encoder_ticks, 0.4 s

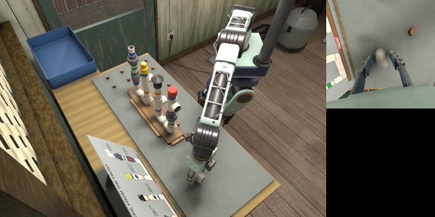R joints -70 69 4 42 -4 70 114, 253 649 59, 0 -1 -100, -67 -75 0, 58. Torso joints 415. Base. Camera 362 1001 926, 3 -61 -79, -100 -3 -1
1257,2829,2098,2523,1998,2844,3349,58,415,0,0,2048

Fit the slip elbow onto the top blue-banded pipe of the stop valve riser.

1257,2830,2098,2523,1998,2844,3349,16,415,0,0,2048
